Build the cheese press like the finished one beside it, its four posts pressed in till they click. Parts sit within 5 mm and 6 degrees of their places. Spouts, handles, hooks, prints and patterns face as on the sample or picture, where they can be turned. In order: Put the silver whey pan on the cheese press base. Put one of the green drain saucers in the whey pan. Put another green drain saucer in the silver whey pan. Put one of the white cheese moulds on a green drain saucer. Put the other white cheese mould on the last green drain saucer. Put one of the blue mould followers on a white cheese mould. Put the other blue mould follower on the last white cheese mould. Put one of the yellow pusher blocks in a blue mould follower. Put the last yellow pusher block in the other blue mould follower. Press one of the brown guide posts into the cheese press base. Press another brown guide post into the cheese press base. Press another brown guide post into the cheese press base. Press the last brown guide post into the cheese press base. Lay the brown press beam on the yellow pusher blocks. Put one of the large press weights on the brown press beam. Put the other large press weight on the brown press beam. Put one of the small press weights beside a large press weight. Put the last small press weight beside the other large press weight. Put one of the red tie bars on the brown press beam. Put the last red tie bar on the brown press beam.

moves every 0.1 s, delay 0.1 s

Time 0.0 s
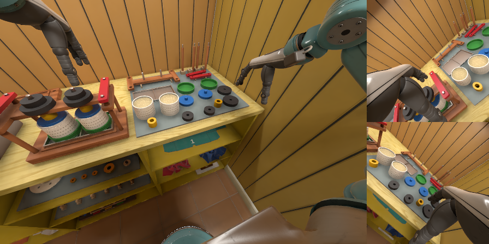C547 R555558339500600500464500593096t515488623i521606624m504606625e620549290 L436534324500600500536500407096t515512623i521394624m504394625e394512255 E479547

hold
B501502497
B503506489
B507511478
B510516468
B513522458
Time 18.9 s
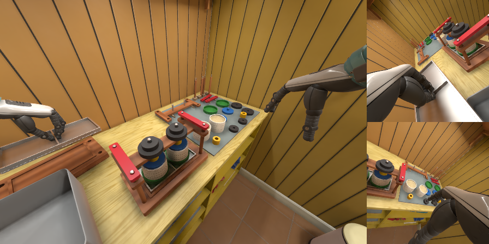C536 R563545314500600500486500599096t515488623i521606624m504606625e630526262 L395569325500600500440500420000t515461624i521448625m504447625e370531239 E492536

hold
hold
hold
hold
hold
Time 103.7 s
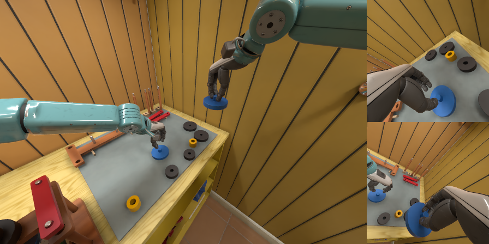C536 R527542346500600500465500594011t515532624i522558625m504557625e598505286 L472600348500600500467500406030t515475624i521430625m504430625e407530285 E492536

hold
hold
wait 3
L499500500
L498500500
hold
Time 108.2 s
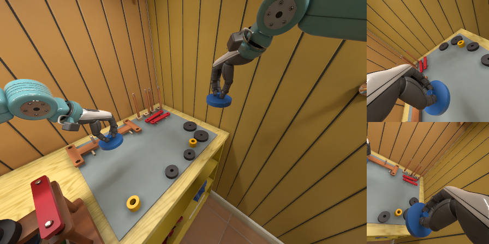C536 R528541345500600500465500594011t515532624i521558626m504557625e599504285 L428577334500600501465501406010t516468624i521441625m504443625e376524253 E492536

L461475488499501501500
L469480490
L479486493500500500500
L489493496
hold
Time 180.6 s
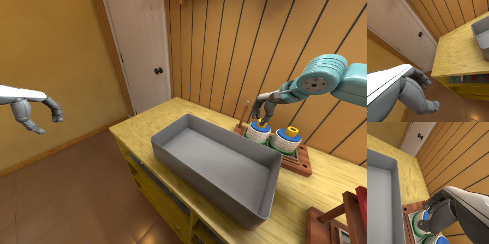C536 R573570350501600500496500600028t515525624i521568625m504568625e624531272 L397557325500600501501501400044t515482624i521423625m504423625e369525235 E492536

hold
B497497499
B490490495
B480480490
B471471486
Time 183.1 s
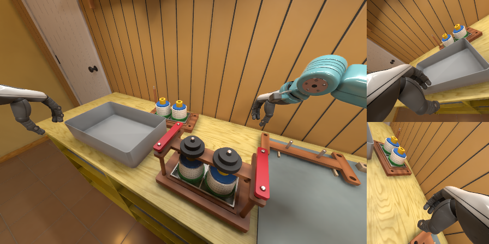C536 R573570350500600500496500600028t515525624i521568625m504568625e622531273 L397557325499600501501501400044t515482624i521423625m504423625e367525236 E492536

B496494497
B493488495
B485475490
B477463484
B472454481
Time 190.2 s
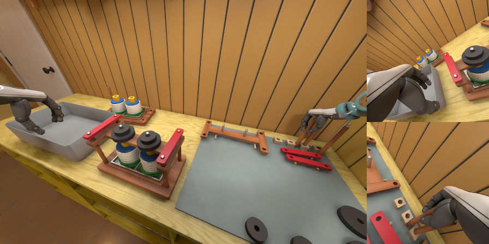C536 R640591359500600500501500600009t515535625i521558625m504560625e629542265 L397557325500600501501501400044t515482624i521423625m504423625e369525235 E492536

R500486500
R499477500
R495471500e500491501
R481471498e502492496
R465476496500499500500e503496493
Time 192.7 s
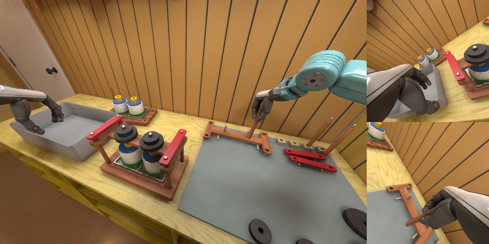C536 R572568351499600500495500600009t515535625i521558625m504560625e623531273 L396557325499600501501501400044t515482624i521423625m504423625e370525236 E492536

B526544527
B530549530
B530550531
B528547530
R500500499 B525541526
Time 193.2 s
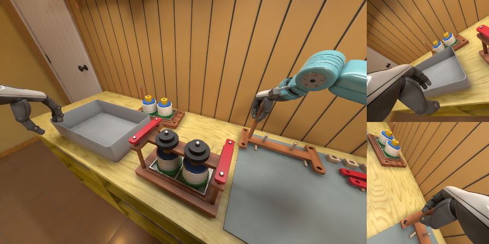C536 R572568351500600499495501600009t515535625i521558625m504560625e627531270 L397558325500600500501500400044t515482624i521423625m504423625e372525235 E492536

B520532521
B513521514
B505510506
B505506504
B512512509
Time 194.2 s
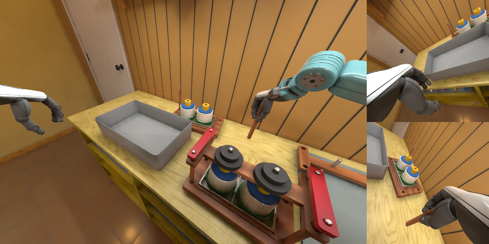C536 R572568351500600500495500600009t515535625i521558625m504560625e626531270 L397557325500600501501501400044t515482624i521423625m504423625e372525235 E492536

B535541528
B530535524
B523527519
B514516512
hold
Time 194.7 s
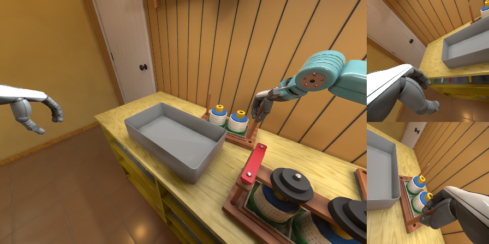C536 R572568351500600499495501600009t515535625i521558625m504560625e625531272 L397558325500600500501500400044t515482624i521423625m504423625e371525235 E492536

Rt501505499
hold
hold
hold
hold
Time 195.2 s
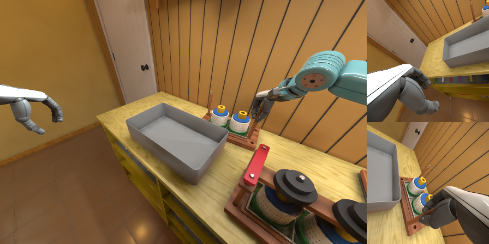C536 R572568351500600500495500600008t516535625i521558625m504559625e623531273 L397558325500600500501500400044t515482624i521423625m504423625e369525235 E492536

hold
hold
R501500502
R507503509500503500500
R515506517500506500500
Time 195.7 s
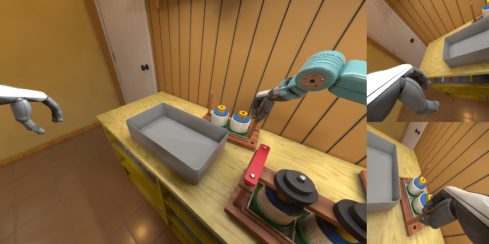C536 R572568352500600500495500600008t516535625i521558625m504559625e623531274 L397557325500600501501501400044t515482624i521423625m504423625e369525235 E492536

R524510528500510500500
R531511536500512500500
R533513540500513499500
R534513540500514499500t500506498i500497499
R533513540500514499500e482498521
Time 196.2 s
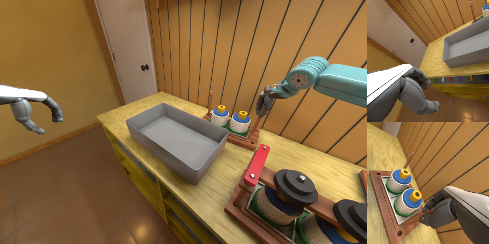C536 R587574369500600499515501599008t516535625i521558625m504559625e619531280 L397557325500600501501501400044t515482624i521423625m504423625e369525235 E492536

R532512538500513499500t500507498
R526509530501510499500m500496498
R518507521501507499500
R512504514501505499500
R508503510500504500500
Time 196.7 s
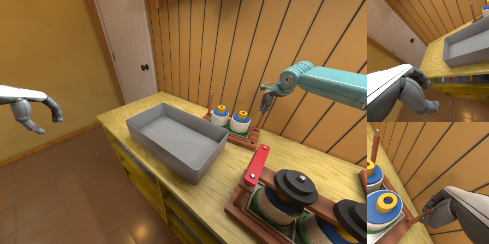C536 R600579384500600498533502594008t516536625i522558625m504559625e609532290 L397557325500600501501501400044t515482624i521423625m504423625e369525235 E492536

R504501506
R502500502
R500500500501500499500
hold
hold
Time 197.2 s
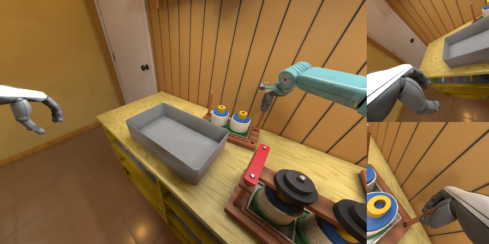C536 R602580386501600499536501593008t516536625i522558625m504559625e607533292 L397557325500600501501501400044t515482624i521423625m504423625e369525235 E492536

hold
hold
hold
R501500500
hold
Rt499506498m500497499
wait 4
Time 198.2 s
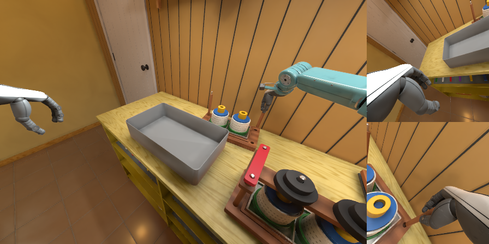C536 R602580386501600499536501593008t516536624i522558625m504559625e607533292 L397557325500600501501501400044t515482624i521423625m504423625e369525235 E492536

hold
R500503500
R499506500
R499510500
R500511500
R500512500
R500512500
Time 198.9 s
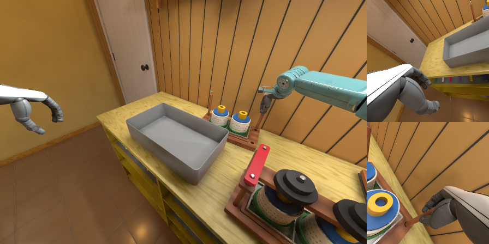C536 R602583386501600499536501593008t516536624i522558625m504559625e607534292 L397557325500600501501501400044t515482624i521423625m504423625e369525235 E492536

R500512500
R500511500500500501500
R500507500
hold
hold
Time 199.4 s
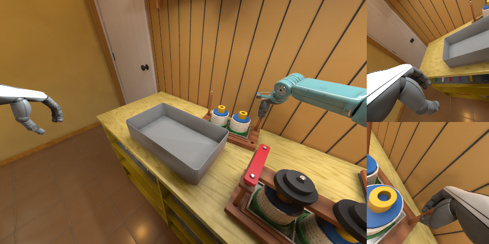C536 R602589386500600499536501593008t516536624i522558625m504559625e608537292 L397557325500600501501501400044t515482624i521423625m504423625e369525235 E492536

R500506500
R500512500
R501514500
R501516499
R501517499
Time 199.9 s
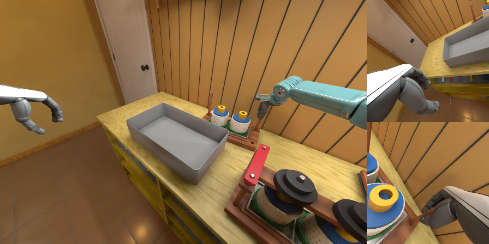C536 R602592387500600499536501593007t516536624i521558625m504559625e608538293 L397557326500600501501501400044t515482624i521423625m504423625e369525236 E492536

R501520499e499503501
R502523499
R502525499
hold
R501525498
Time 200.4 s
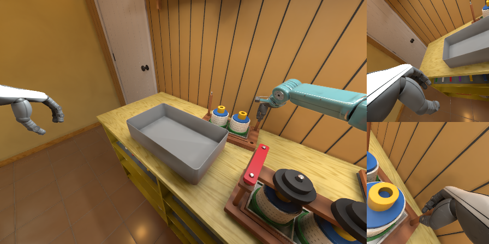C536 R602593388499600501536500593007t516535624i521556625m504558625e608538294 L397558326500600501501501400044t515482624i521423625m504423625e369525236 E492536

hold
hold
R500517498
R500510498
R500504499
R500498499
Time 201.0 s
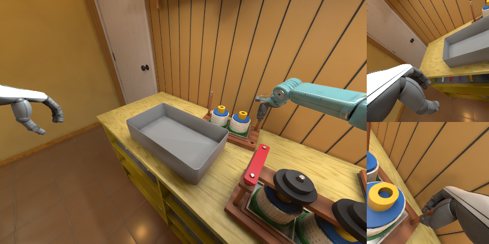C536 R602593387499600499536501593007t516535624i521557625m504559625e608538293 L397558326500600501501501400044t515482624i521423625m504423625e369525236 E492536

R500495500t500507498i499497499
R499492500
hold
hold
R500497500
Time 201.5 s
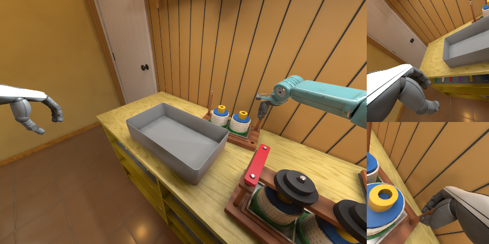C536 R601591386500600499536502593007t516536624i521557625m504560626e608537292 L397557325500600501501501400044t515482624i521423625m504423625e369525235 E492536

hold
Rt499504499i500498500m500497499
R500498500t500501500i500499500m500499500
R500499500t500499500i500501500m500501500
Rt500499500i500502500m500501500
R501499499t500498500i500502500m500502500
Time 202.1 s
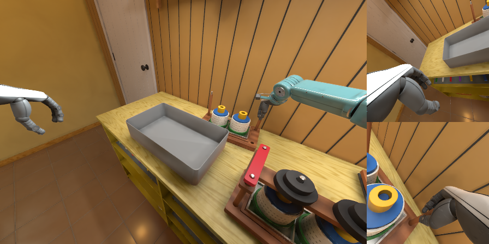C536 R601591387500600499536501593009t517535625i521558625m504561626e607537293 L397557325500600501501501400044t515482624i521423625m504423625e369525235 E492536

R501492499t500498500i500503500m500503500
R500483500t500494500i500506500m500505500
R500472500t499492500i500508500m500506499
R499464500i500506500
R499456499e495481501
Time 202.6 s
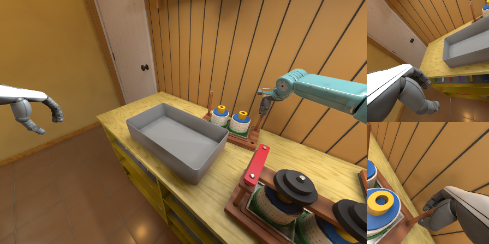C536 R602584387500600499536501593021t516529625i521565625m504566626e607535292 L397558325500600501501501400044t515482624i521423625m504423625e369525235 E492536

R497454496500499499500e496479500
R489460485500495500500e506483491
R480471473500491500500e517488481
R474480464500489500500
R471489461500488501500
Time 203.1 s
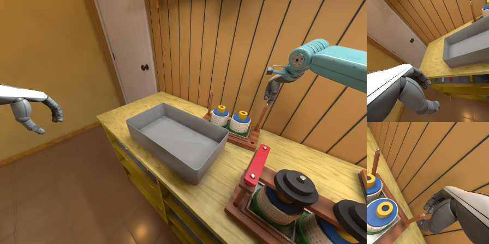C536 R597562381501600499529500596027t515526625i521568625m504568625e610526288 L397557325500600501501501400044t515482624i521423625m504423625e369525235 E492536

R471501461500488501500
R473514463499488501500
R475526467499489501500
R477535470499490501500
R480539473500492500500
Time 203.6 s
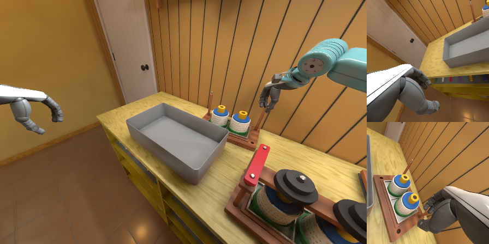C536 R583565361500600500508500600027t515526625i521568625m504568625e621529276 L397557325500600501501501400044t515482624i521423625m504423625e369525235 E492536

R482537476500493500500
R486529481499494501500
R490520487499495501500
R495511493
hold
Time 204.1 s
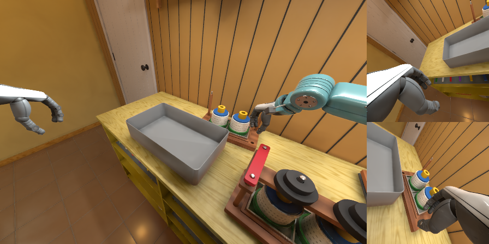C536 R574581350500600500496500600027t515526625i521568625m504568625e625536271 L397557325500600501501501400044t515482624i521423625m504423625e369525235 E492536

R500500500
hold
hold
hold
B497497498
B490490493
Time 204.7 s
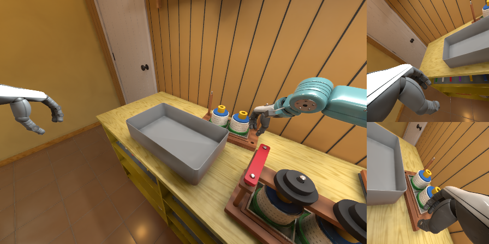C536 R574582349500600500495500600027t515526625i521568625m504568625e625536271 L397557325500600501501501400044t515482624i521423625m504423625e369525235 E492536

B481480485
B472470478
B465463472
B461459469
B459458469
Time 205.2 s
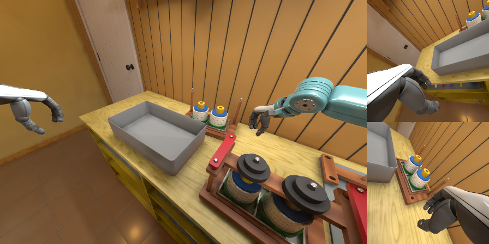C536 R574582349500600500495500600027t515526625i521568625m504568625e622536274 L397557325500600500501500400044t515482624i521423625m504423625e366525235 E492536

B461461471
B467466474
B474473479
B483482486
B493492494
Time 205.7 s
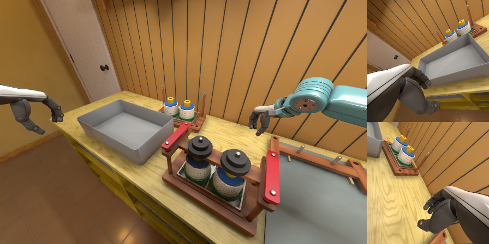C536 R574582349499600500495500600027t515526625i521568625m504568625e623536273 L397557325499600501501501400044t515482624i521423625m504423625e367525236 E492536

B496494496
B491485490
B482472482
B474461475
B469454471
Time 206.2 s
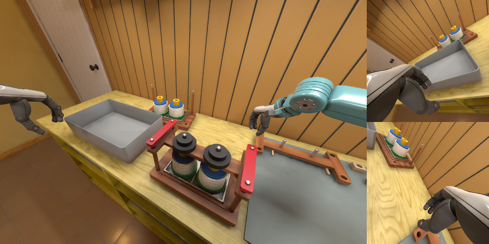C536 R574582349500600499495501600027t515526625i521568625m504568625e622536273 L397557325500600500501500400044t515482624i521423625m504423625e366525235 E492536

B467451469
B467452469
B470456471
B475464476
B483474483
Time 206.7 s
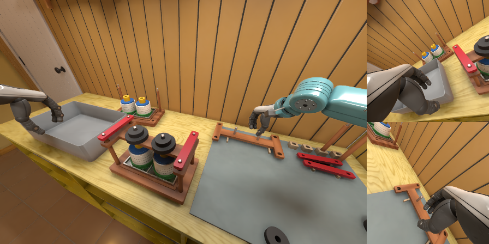C536 R574582349499600500495500600027t515526625i521568625m504568625e622536273 L397557325499600501501501400044t515482624i521423625m504423625e366525235 E492536

B491485490
hold
hold
hold
hold
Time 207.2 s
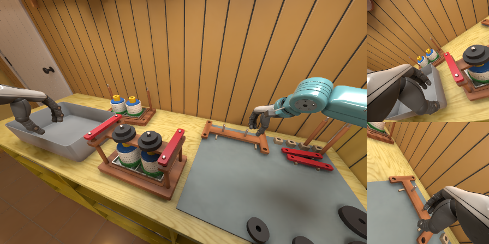C536 R574582349500600500495500600027t515526625i521568625m504568625e626536271 L397558325500600500501500400044t515482624i521423625m504423625e369525235 E492536

hold
hold
hold
hold
R511497501500503500500t500499500i500502500m501501500
R524494502500507500500t500498500m501502500
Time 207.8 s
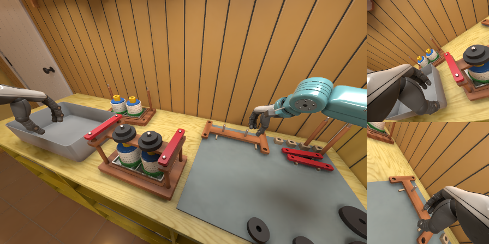C536 R574582349500600500495500600027t515526625i521568625m504568625e625536271 L397557325500600501501501400044t515482624i521423625m504423625e369525235 E492536

R537490504500510500500i500502500
R546488505500513500500m500501500
R550486506500514500500
R551486505500515499500
R551486505500515499500
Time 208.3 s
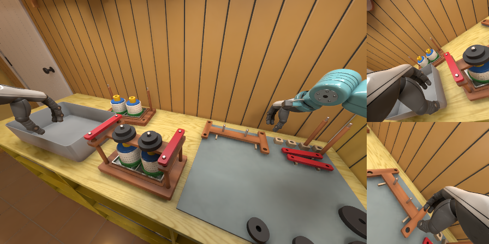C536 R593577351499600500515501599031t515524625i521570625m504570625e628538265 L397557325500600501501501400044t515482624i521423625m504423625e369525235 E492536

R552487506500515500500
R552486506500515500500
R551486505500515499500
R550486505501514499500e499493502 Le500500499
R550487506500514499500
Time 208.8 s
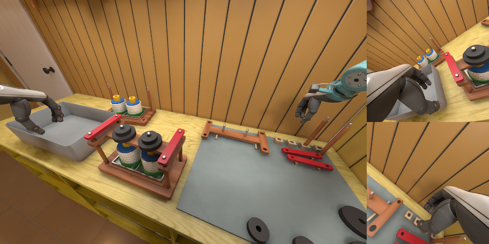C536 R621569354499600499541501591031t515524625i521570625m504570625e629538263 L397557325500600501501501400044t515482624i521423625m504423625e369525235 E492536

R550486506500514499500
R547488505500514499500
R538490504500511499500
R526493503500508499500
R513496502
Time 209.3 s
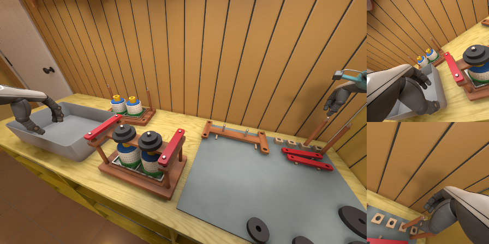C536 R646563357499600499562501579031t515524625i521570625m504570625e627534267 L397558325500600501501501400044t515482624i521423625m504423625e369525235 E492536

hold
hold
hold
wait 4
R500500501
hold
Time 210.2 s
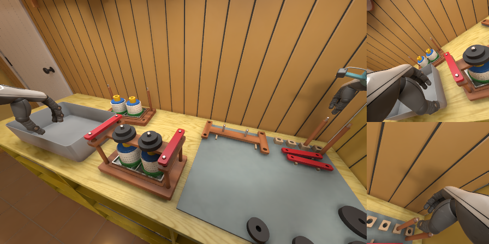C536 R649562357500600500564500576031t515524625i521570625m504570625e626534269 L397557325500600501501501400044t515482624i521423625m504423625e369525235 E492536

hold
hold
R500511500
R500523500
R500530500
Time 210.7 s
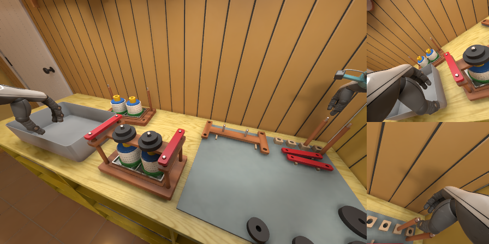C536 R649565357500600500565500576031t515524625i521570625m504570625e626534269 L397558325500600501501501400044t515482624i521423625m504423625e369525235 E492536

R500532500501500500500
R500534500
R500533500
R500531500
R500528500t500504500i500498500m500497500
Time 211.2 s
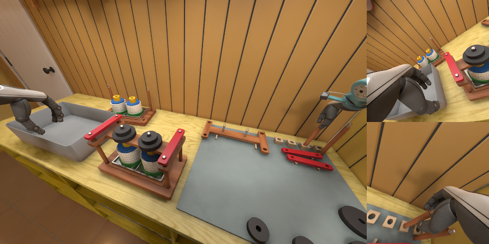C536 R649582358500600500565500576031t515524625i521570625m504570625e628539266 L397557325500600501501501400044t515482624i521423625m504423625e369525235 E492536

R500522500t500506500i500495500m500495500
R500516500t500506500m500495500
R500508500t500505500i500495500m500495500
Rt500505500i500495500m500495500
R500500500t500505500i500495500m500495500
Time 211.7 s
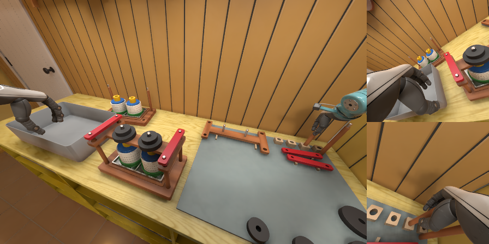C536 R649591358500600500565500576018t516531625i521564625m504564625e628542265 L397557325500600501501501400044t515482624i521423625m504423625e369525235 E492536

Rt500505500i500495500m500495500
Rt500505500i500495500m500495500
Rt499500500i500495500m500499500
Rt499503499i500499500m500499499
Rt500508498i500498499m500498499
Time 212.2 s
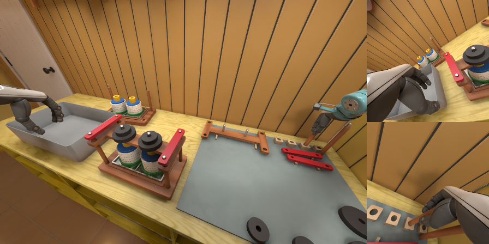C536 R649591358500600500565500576010t515534625i521558626m504559626e628542265 L397557325500600501501501400044t515482624i521423625m504423625e369525235 E492536

hold
Rm500497499
Rt500505498i500497499
hold
hold
hold
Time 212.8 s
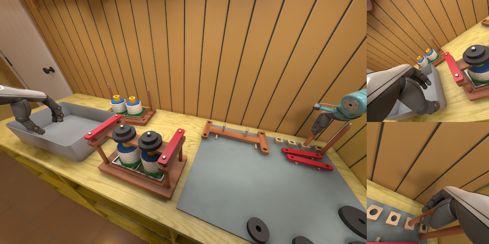C536 R649591358500600500565500576008t515536625i522558625m504560626e628542265 L397557325500600501501501400044t515482624i521423625m504423625e369525235 E492536

R500494500
R500486500
R499475500e500492501
R495468500500499500500e500490500
R482466498500495500500
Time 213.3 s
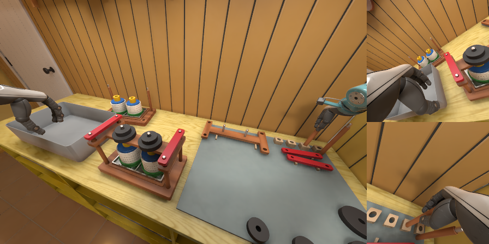C536 R649583358500600500564500576008t515535625i522558625m504560626e628541265 L397558326500600501501501400044t515482624i521423625m504423625e369525235 E492536

R467469497500491500500
R457473496500488500500
R453478495499486500500t501506499i499497499
R451480495499486500500t501507498m500496498
R451480496500486501500t501508498i499496499
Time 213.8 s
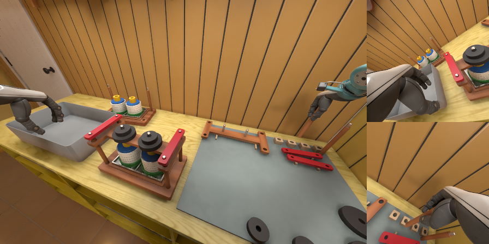C536 R629569356501600500548499588008t516535625i521558625m504560626e629538264 L397557325500600501501501400044t515482624i521423625m504423625e369525235 E492536

R450480496500486501500
R451480495500486500500e496490505
R451479495500486500500t500505498i500497499m500497499e494487508
R451479495499486501500
R451480496499486501500
